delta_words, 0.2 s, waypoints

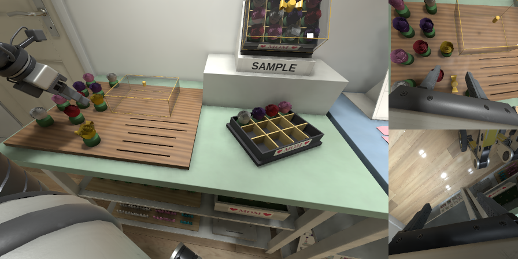R 401 252 -122, 0 100 0, -85 0 53, 110. L -340 238 392, 22 87 45, 90 -1 -43, 60. Base. Head 32 42. Camera 345, 0 68 74, 100 0 0

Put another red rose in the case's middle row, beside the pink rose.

R away 1 L left 44 down 4 away 2 tipleft 1 B500500500 E499500
